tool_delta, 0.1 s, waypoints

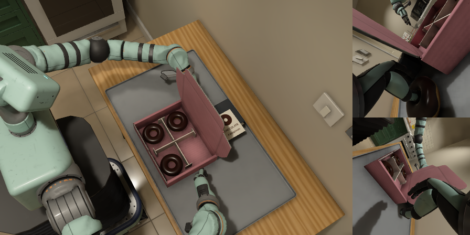R 110 1066 252, 31 89 34, -35 -23 91, 36, tips 12 15 104, 17 63 105, 3 64 105. L 105 1159 597, 32 93 -16, -47 31 83, 36, tips 13 -15 105, 17 -64 106, 3 -63 105. Base. Camera 1192, 1 91 41, 100 -1 0

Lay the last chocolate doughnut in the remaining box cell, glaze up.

R500500500501500501499t500500500i500500500m500500500 L500501503501499499499t500500500m500500500 B500500500
